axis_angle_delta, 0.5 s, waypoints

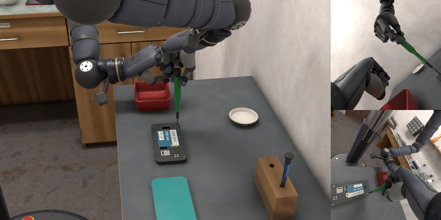R 480 -39 1016, 1 13 -99, -84 54 7, 0, tips 14 38 124, 17 62 125, 7 45 62, -10 43 56, -21 39 53. L 474 78 961, 84 22 -49, -51 4 -86, 0, tips 21 -44 81, 17 -48 124, 6 -44 74, -10 -40 66, -23 -38 60. Base. Camera 509 -868 1489, -6 83 -56, 100 7 -1

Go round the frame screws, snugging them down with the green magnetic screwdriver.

right position: -0.1 -0.1 -0.6; rotation: -0.04 0.04 -1.00 9.5; gripper: 0.0; thumb: 0.4 2.1 -0.8; index: 0.3 -2.1 -0.8; middle: 0.0 0.0 0.0; ring: 0.0 -0.1 0.0; little: 0.1 0.0 0.0
left position: 0.0 0.0 0.0; thumb: 0.0 0.0 0.0; index: 0.0 0.0 0.1; middle: 0.0 0.0 0.1; ring: 0.0 0.0 0.0; little: 0.0 0.0 0.0
base: 0.0 0.0 0.0
